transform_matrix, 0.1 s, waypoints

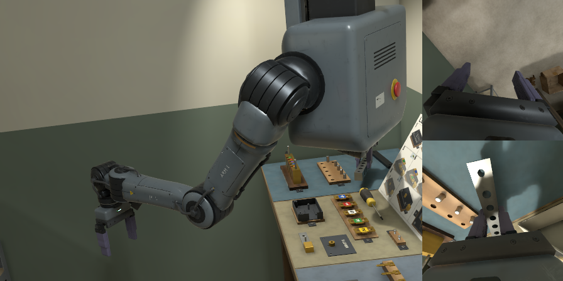R 225 -660 57, -3 17 -98, -99 -16 0, 28. L 608 222 94, 0 0 -100, 0 100 0, 94. Camera -462 1088 777, 60 -75 -29, -80 -59 -12
right matrix: 0.160 -0.987 -0.028 0.225 -0.971 -0.163 0.173 -0.660 -0.175 0.000 -0.985 0.057; gripper: 0.028
left matrix: -1.000 0.000 0.000 0.608 0.000 1.000 0.002 0.222 0.000 0.002 -1.000 0.094; gripper: 0.094

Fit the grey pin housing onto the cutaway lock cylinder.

right matrix: 0.077 -0.997 -0.011 0.231 -0.983 -0.078 0.169 -0.660 -0.169 -0.002 -0.986 0.062; gripper: 0.000
left matrix: -1.000 -0.004 0.000 0.609 -0.004 1.000 0.001 0.221 0.000 0.001 -1.000 0.095
